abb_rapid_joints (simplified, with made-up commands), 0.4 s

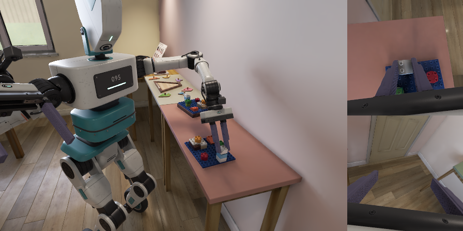R joints -18 69 78 143 -94 99 13, 357 -409 318, 82 -7 -56, 14 -94 31, 128. L joints 99 41 -107 96 -94 50 20, 590 129 66, 40 -30 -87, -61 -79 0, 31. Torso joints 292. Base. Camera 775 -547 554, -48 76 -44, 85 53 0
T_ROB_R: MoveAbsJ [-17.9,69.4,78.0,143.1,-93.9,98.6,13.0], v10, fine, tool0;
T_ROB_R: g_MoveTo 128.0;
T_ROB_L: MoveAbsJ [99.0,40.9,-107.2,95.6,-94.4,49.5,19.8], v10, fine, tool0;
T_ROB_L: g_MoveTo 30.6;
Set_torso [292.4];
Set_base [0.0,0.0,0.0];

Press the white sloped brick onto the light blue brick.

T_ROB_R: MoveAbsJ [-18.1,69.6,77.7,143.0,-94.1,98.4,13.1], v10, fine, tool0;
T_ROB_L: MoveAbsJ [97.4,40.4,-107.7,94.7,-95.4,48.4,19.9], v30, fine, tool0;
T_ROB_L: g_MoveTo 17.3;
Set_base [0.2,0.0,0.0];
